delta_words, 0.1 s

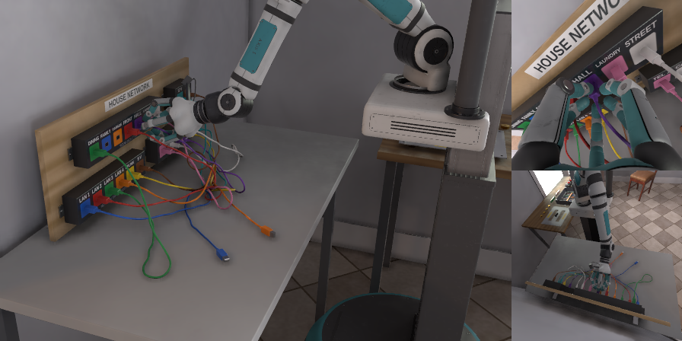R -258 525 1413, -87 38 31, 35 93 -13, 24, tips 0 -22 146, 20 -6 146, 12 16 147, -11 15 147, -20 -6 146. Base. Camera 707, 1 41 91, 100 -3 0

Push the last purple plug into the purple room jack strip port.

R right 7 up 3 near 3 tipaway 0 open 7t500500500i502499501m502503500r497504500l497499501 B499500501
